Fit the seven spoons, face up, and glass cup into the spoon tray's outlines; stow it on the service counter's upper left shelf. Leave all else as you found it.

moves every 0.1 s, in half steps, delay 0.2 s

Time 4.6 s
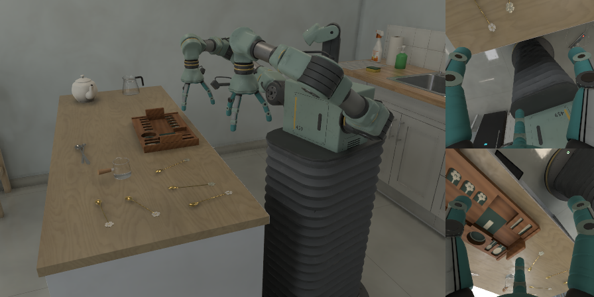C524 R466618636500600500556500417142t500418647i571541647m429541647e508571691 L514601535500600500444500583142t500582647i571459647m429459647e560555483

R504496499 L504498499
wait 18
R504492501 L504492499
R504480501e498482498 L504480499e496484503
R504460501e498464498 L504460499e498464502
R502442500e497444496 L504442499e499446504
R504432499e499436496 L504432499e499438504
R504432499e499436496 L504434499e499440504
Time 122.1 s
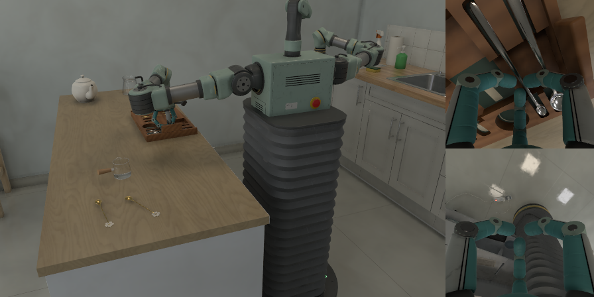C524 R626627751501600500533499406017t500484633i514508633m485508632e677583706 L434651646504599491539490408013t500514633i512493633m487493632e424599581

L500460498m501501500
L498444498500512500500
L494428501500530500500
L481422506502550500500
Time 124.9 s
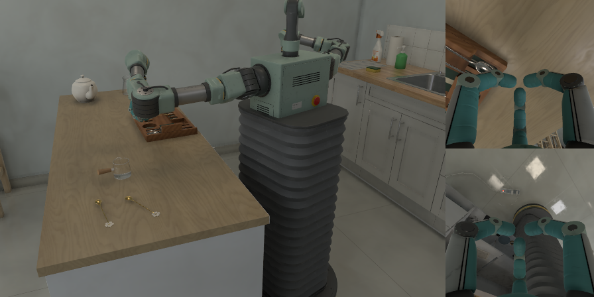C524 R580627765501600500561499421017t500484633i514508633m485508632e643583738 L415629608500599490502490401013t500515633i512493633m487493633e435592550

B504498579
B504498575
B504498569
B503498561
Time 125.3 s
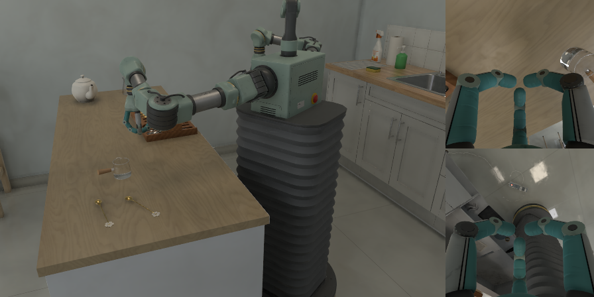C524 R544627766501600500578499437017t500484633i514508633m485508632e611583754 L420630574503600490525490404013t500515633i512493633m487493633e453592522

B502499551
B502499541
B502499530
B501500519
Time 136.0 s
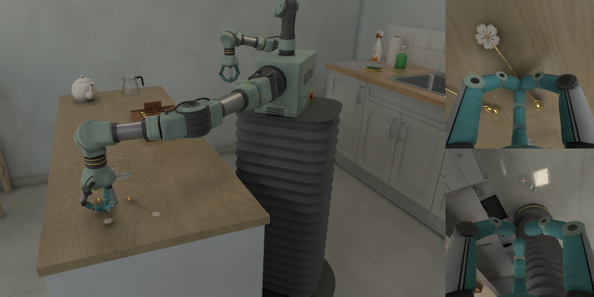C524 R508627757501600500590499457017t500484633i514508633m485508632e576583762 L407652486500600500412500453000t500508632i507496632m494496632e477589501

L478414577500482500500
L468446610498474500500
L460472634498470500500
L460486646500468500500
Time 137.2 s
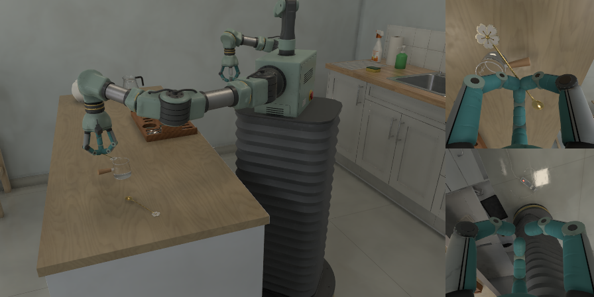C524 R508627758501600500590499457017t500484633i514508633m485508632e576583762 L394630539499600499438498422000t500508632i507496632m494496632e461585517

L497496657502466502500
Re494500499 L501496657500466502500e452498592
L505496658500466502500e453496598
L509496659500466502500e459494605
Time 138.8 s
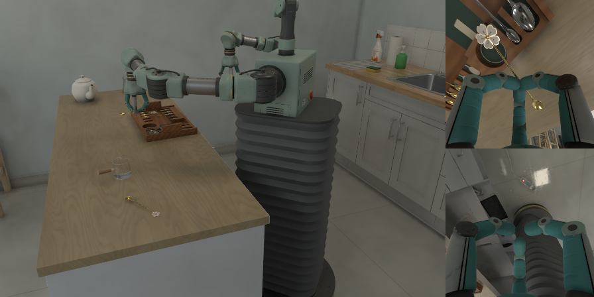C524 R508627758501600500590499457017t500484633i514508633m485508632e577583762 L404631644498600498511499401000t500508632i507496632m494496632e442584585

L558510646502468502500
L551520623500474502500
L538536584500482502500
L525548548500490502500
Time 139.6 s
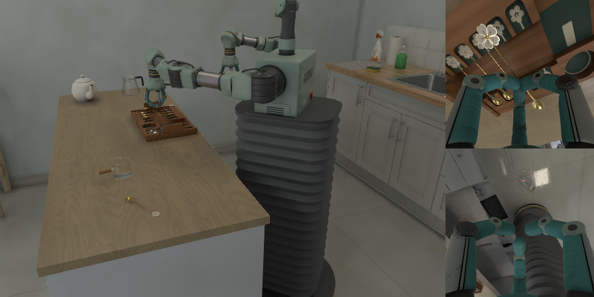C524 R508627758501600500590499457017t500484633i514508633m485508632e576583762 L418639683497600498537499407000t500508632i507496632m494496632e456586623

L503526495
hold
hold
hold
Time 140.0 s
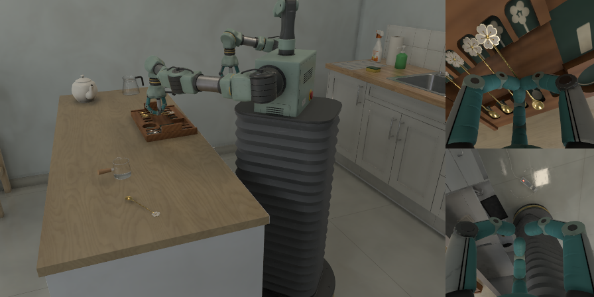C524 R508627758501600500590499457017t500484633i514508633m485508632e576583762 L418648683497600499538500407000t500508632i507496632m494496632e456591623

hold
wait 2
L505498493
L504498489
hold
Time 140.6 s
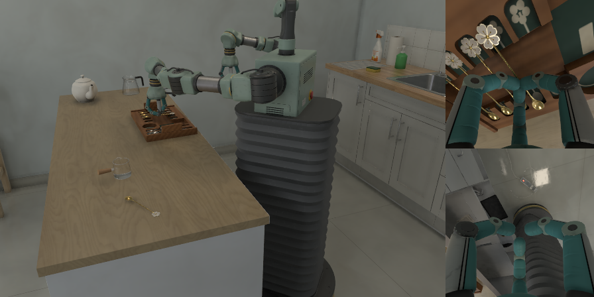C524 R508627758501600500590499457017t500484633i514508633m485508632e576583762 L418648683497600499538500407000t500508632i507496632m494496632e456592623

hold
hold
hold
hold
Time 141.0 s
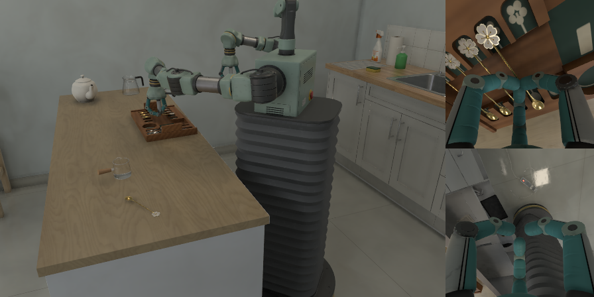C524 R508627758501600500590499457017t500484633i514508633m485508632e576583762 L418648682497600499538500407000t500508632i507496632m494496632e456592621

L505498495500502500500
L505502495
L505504495
L505508495
L505510495
L505510495
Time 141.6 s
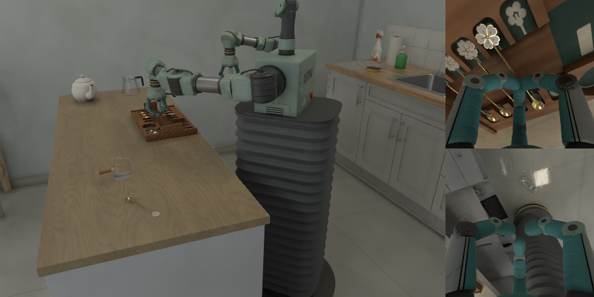C524 R508627758501600500590499457017t500484633i514508633m485508632e576583762 L418649682497600499537500407000t500508632i507496632m494496632e456592621

L503506495
L503502495
hold
L503498495
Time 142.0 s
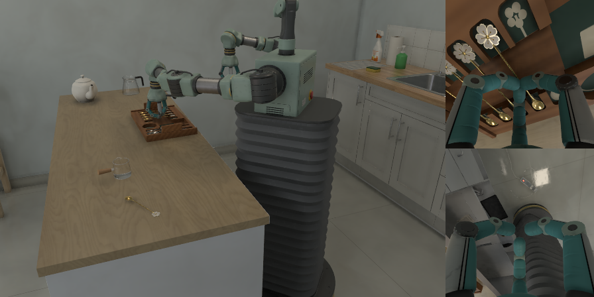C524 R508627758501600500590499457017t500484633i514508633m485508632e576583762 L418651682497600499537500407000t500508632i507496632m494496632e456594621

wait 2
Li497502498m503503498
Lt500501500i500500499m499500499
Lt500505500i504498500m495498500
Lt500506501i506497501m494497501
Lm495497501
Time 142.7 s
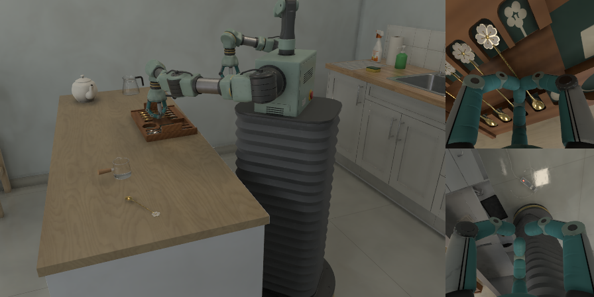C524 R508627758501600500590499457017t500484633i514508633m485508632e576583762 L418651682497600499537500407000t500509632i507496632m494496632e456594621

hold
L503496495
hold
L503490495
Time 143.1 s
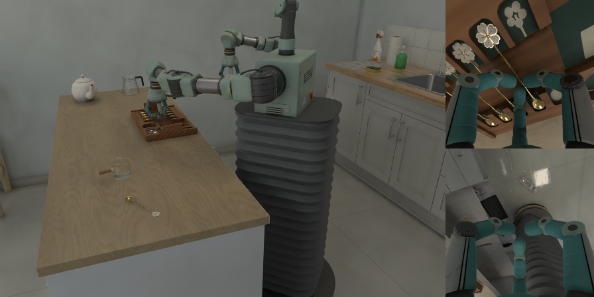C524 R508627758501600500590499457017t500484633i514508633m485508632e576583762 L418651682497600499537500407013t500514633i513493633m488493633e456594621

L503482495
L503470495
L503458495
L502434491500502500500t500504500i503498500m496498500
L499406482
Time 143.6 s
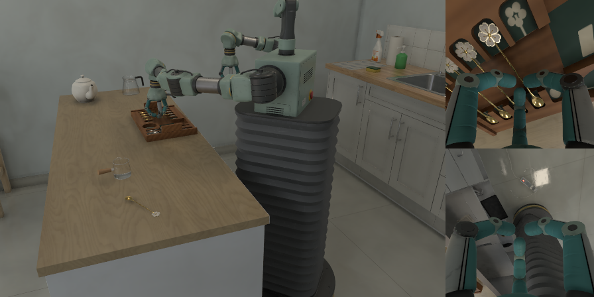C524 R508627758501600500590499457017t500484633i514508633m485508632e576583762 L418649682497600499537500407013t500514633i513493633m488493633e455593621

L486400448500508500500
L468424396500514500500
L451456348500522500500
L446480319500526498500
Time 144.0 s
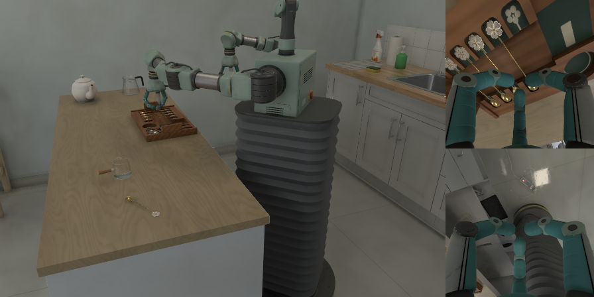C524 R508627758501600500590499457017t500484633i514508633m485508632e576583762 L418637680497600499536500407020t500518633i515491633m484491633e454585619

L448488308500528498500
L454492309498528498500
L463492312498528498500
L469492314498528498500
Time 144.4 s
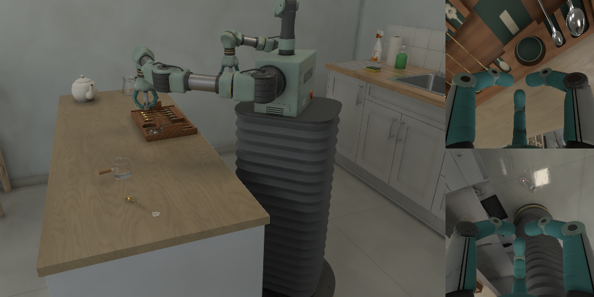C524 R508627758501600500590499457017t500484633i514508633m485508632e576583762 L409631655496600499523500403021t500518633i516491633m484491633e444582593

L474494316499528496500
L480496317500530498500
L485496320500530498500
L493496322500528498500
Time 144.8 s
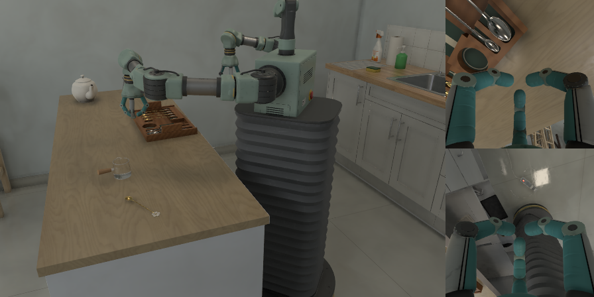C524 R508627758501600500590499457017t500484633i514508633m485508632e577583762 L402630625497600499507499400021t500518633i516491633m484491633e442581566

L500496325500528498500
L508498328500528498500
L515496330500528498500
L519498332500528498500
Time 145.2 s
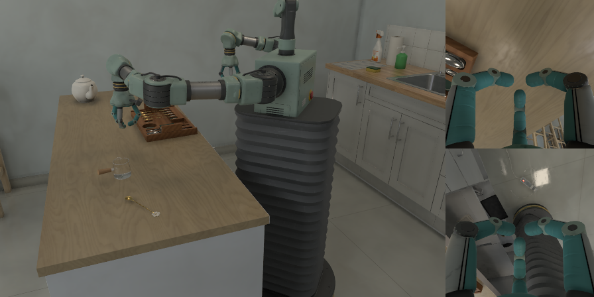C524 R508627758501600500590499457017t500484633i514508633m485508632e577583762 L400630596498600499491499400021t500518633i516491633m484491633e447580542

L526498334500528498500
L535500337500530498500
L541498338498530498500
L548500341498530500500
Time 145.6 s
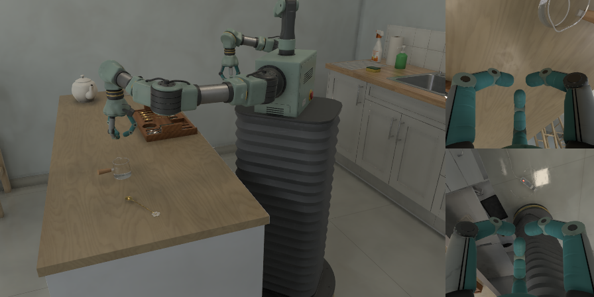C524 R508627758501600500590499457017t500484633i514508633m485508632e576583762 L402630568499600500475499403021t500518633i516491633m484491633e457580523

L554500343500528500500
L563500346500528498500
L569502349500528498500
L576502350500528498500
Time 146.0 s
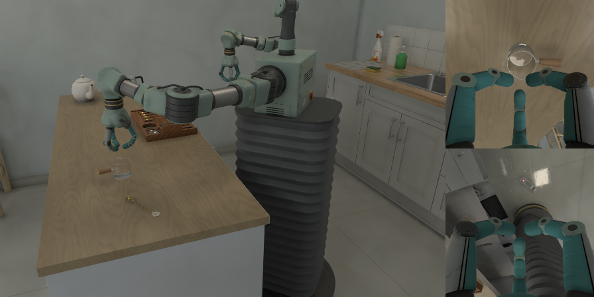C524 R508627758501600500590499457017t500484633i514508633m485508632e576583762 L409630542499600500459499409021t500518633i516491633m484491633e470581507

L580502353500528498500
L587502356500530498500
L586510370500528498500
L579522390500524500500e585524464
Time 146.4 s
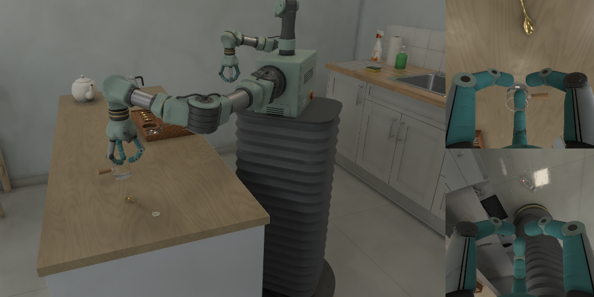C524 R508627757501600500590499457017t500484633i514508633m485508632e576583762 L420631517499600500446500416021t500518633i516491633m484491633e486584494

L562536417498516500500e567526475
L539554450498510500500
L522568476
L509578492
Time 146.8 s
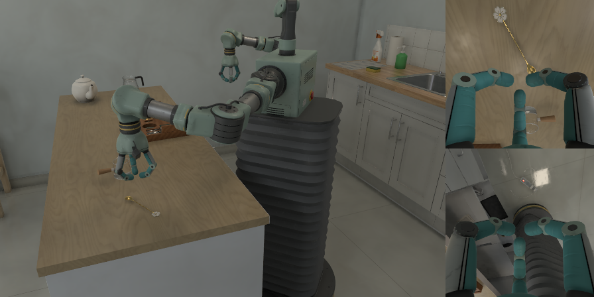C524 R508627757501600500590499457017t500484633i514508633m485508632e576583762 L432634498500600500435500424021t500518633i516491633m484491633e501588487

L506574497
L504562499
L504542499
hold
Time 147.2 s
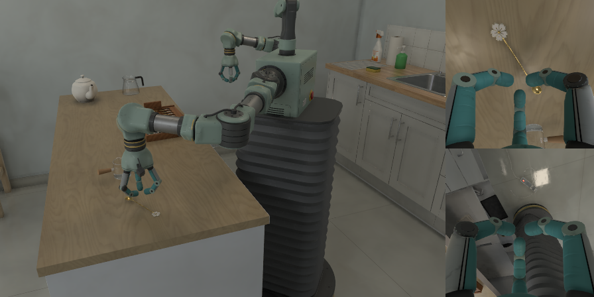C524 R508627758501600500590499457017t500484633i514508633m485508632e576583762 L434646495500600500433500426021t500518633i516491633m484491633e504591486

hold
hold
hold
hold
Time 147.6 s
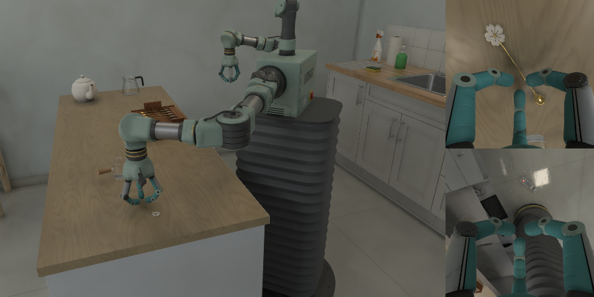C524 R508627757501600500590499457017t500484633i514508633m485508632e576583762 L435652494500600500433500426021t500518633i516491633m484491633e505592486

hold
L502496502
L501496506
hold
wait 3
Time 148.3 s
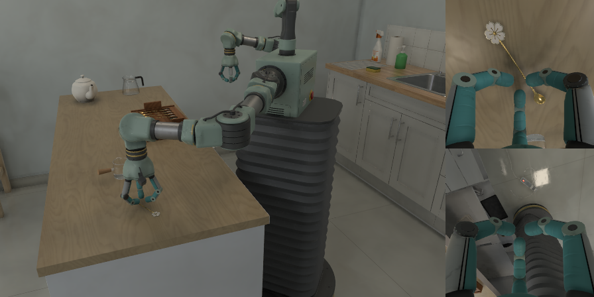C524 R508627757501600500590499457017t500484633i514508633m485508632e576583762 L434652495500600500433500426021t500518633i516491633m484491633e504592486

L502500498
L499504496
L499508496502500500500
L499512496
L502514498
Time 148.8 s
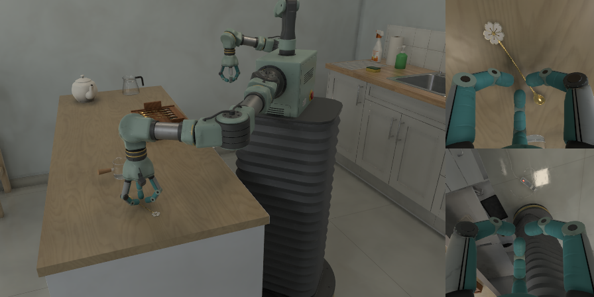C524 R508627757501600500590499457017t500484633i514508633m485508632e576583762 L434653495500600500433500426021t500518633i516491633m484491633e504592486

L502514500
L502510500
L502506500
hold
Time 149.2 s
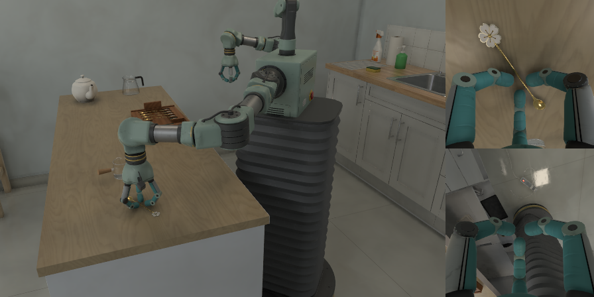C524 R508627757501600500590499457017t500484633i514508633m485508632e576583762 L434655495500600500433501426021t500518633i516491633m484491633e504592486

hold
Lt500495500i496502500m504502500
Lt500494500i495503500m505503500
hold
Lt500495500i495503500m505503500
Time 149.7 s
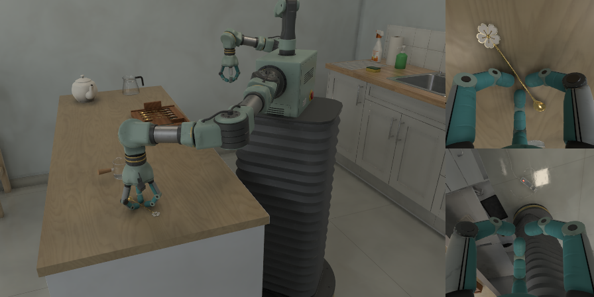C524 R508627758501600500590499457017t500484633i514508633m485508632e576583762 L434656495500600500433500426016t500516633i514492633m486492633e504592486

Lt500496500i495503500m505503500
Lt500496500
Lt500501500i495503500m505503500
Lt500501500m505503500
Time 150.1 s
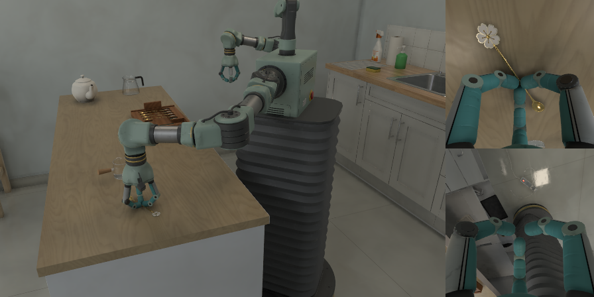C524 R508627758501600500590499457017t500484633i514508633m485508632e576583762 L434656495500600500433500426004t500510633i508495633m491495633e504592486

Lt500497498i498502497m503502497
L502500500t500495497i496502495m504502495
hold
Lt500495498i495503497m504503497
hold
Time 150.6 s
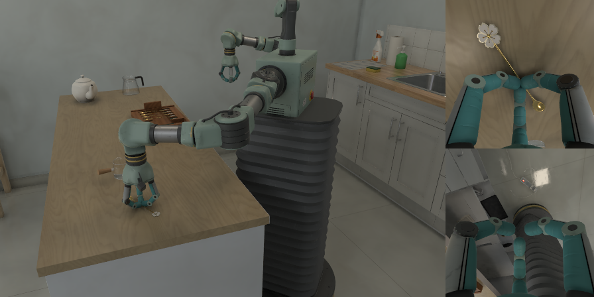C524 R508627758501600500590499457017t500484633i514508633m485508632e576583762 L434656495500600500433500426001t500510632i507496633m493496633e504592486

hold
L502496502
L502492500
L502486500
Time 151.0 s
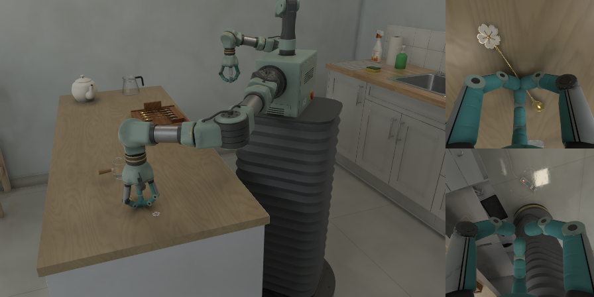C524 R508627758501600500590499457017t500484633i514508633m485508632e576583762 L434656495500600500433500426000t500509632i507496632m493496632e504592486

L500472500
L502434500
L499396504500498500500e491492504
L490376520500496500500
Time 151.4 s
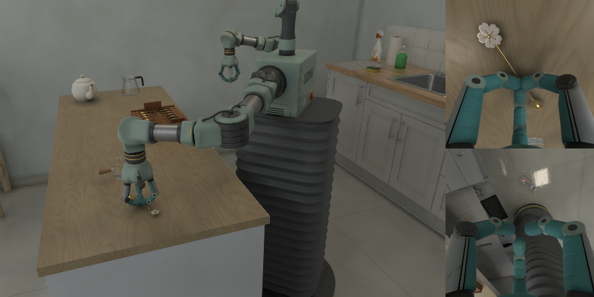C524 R508627757501600500590499457017t500484633i514508633m485508632e576583762 L434653494500600501433501426000t500508633i506496633m493496633e504591486

L474384544500492500500
L452416578500486500500
L430450607498480500500
L420474629498474500500
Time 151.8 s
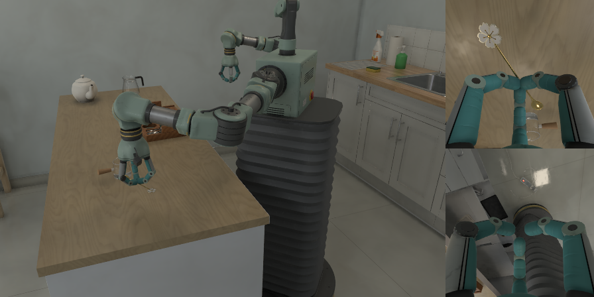C524 R508627757501600500590499457017t500484633i514508633m485508632e576583762 L431636498500600501435500424000t500508633i506496633m493496633e501589487

L420486639500472500500
L427492644500472502500
L433492645500472502500
L440494648500472502500
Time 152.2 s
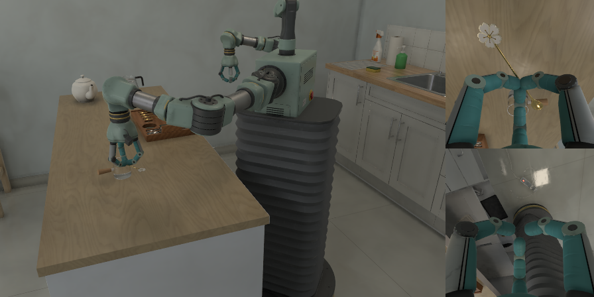C524 R507627758501600500590499457017t500484633i514508633m485508632e576583762 L418631518500600500446500416000t500508633i506496633m493496633e486584494

L444492649500472502500
L451494650500472502500
L457494650500472502500
L465496651502472502500e422490594
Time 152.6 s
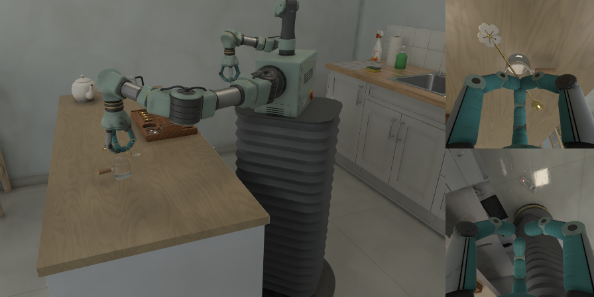C524 R508627758501600500590499457017t500484633i514508633m485508632e576583762 L408630542499600499460499408000t500508633i506496633m493496633e471581506

L471496652502472502500
L478496653500472502500
L484496654500472502500
L490498654500472502500
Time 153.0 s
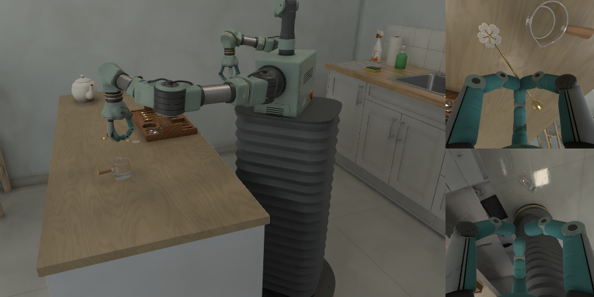C524 R508627758501600500590499457017t500484633i514508633m485508632e576583762 L402630567499600500475499403000t500508633i506496633m493496633e458579520

L496498655500472502500
L503498656500472502500
L509498657502472502500
L517500658502472502500
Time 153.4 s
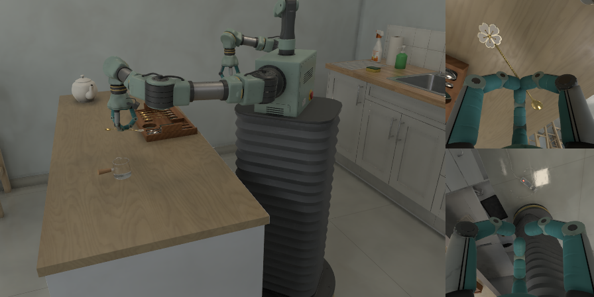C524 R508627758501600500590499457017t500484633i514508633m485508632e576583762 L400630593498600499490499400000t500508633i506496633m493496633e449579538

L522500659502472502500
L528500660500472502500
L534502660500472502500
L543502663500474502500
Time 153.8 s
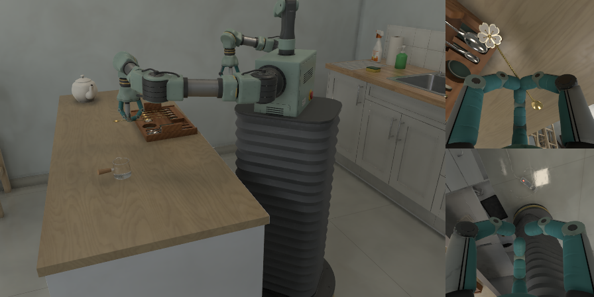C524 R508627758501600500590499457017t500484633i514508633m485508632e577583762 L403630618498600499506499400000t500508633i506496633m493496633e443580557

L549502662502474502500
L555502663502474502500
L560504660502472502500
L560512645500474502500
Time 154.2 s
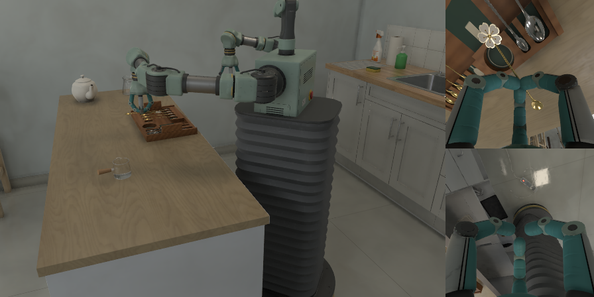C524 R508627758501600500590499457017t500484633i514508633m485508632e577583762 L409631645497600499521499402000t500508633i506496633m493496633e442581580

L554520624500478502500
L541534588502486502500
L526548554502492502500
L515560524
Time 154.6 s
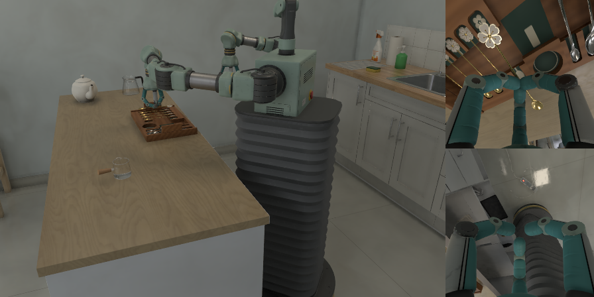C524 R508627758501600500590499457017t500484633i514508633m485508632e577583762 L419634669497600498535499406000t500508633i506496633m493496633e447582602

L507564507
L504556499
L502546498
L502526498
